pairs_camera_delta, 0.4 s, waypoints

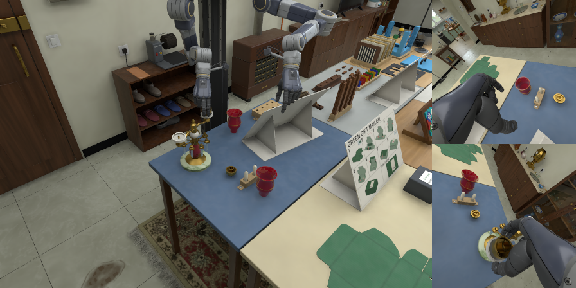R -43 -159 1280, 0 78 63, -1 63 -78, 61, tips 15 9 124, 24 84 125, 6 84 126, -10 39 65, -22 40 58. L 257 -158 1113, -17 78 60, -8 -62 78, 48, tips 15 -4 124, 15 -89 125, 6 -44 74, -10 -40 66, -21 -40 59. Base. Camera 917, 0 -78 -63

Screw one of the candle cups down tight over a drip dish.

R: position x=-1 y=+0 z=-2 rotation rx=-0.2 ry=-37.2 rz=-29.8 grip=+1 thumb thumb_x=+0 thumb_y=+0 thumb_z=+0 index index_x=+0 index_y=+0 index_z=+0 middle middle_x=+0 middle_y=+0 middle_z=+0 ring ring_x=+0 ring_y=+1 ring_z=+0 little little_x=+0 little_y=+0 little_z=+0 | L: position x=+0 y=+1 z=+0 grip=+1 thumb thumb_x=+0 thumb_y=+0 thumb_z=+0 index index_x=+0 index_y=-1 index_z=+0 middle middle_x=+0 middle_y=+0 middle_z=-1 ring ring_x=+0 ring_y=+0 ring_z=-1 little little_x=+0 little_y=+0 little_z=+0 | base forward=+0 left=+0 turn_left=+0.0
